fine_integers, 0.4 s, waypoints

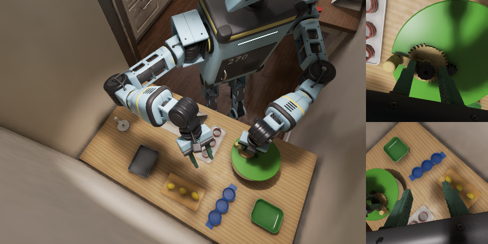R 466 -370 348, 55 9 -83, 16 -99 -1, 50. L 450 -140 155, 0 0 -100, 71 70 0, 37. Base. Camera 617 -449 1047, -41 8 -91, 34 94 -7
46598,-37018,34841,-29477,-2375,-8930,4964,45038,-14037,15543,12085,28972,-45,3662,0,0,0

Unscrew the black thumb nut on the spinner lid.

46611,-37031,34812,-29481,-2372,-8922,4964,45052,-14061,15533,12020,29004,-54,0,-14,15,-2
